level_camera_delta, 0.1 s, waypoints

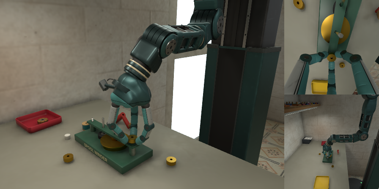R -24 264 474, 0 100 1, 91 -1 42, 23, tips 0 -20 152, 17 10 153, -17 10 153. Base. Camera 340, 0 31 95, 100 0 0

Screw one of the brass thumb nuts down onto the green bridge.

R499500499499475500485t500503500i498499499m501500499 B500500500
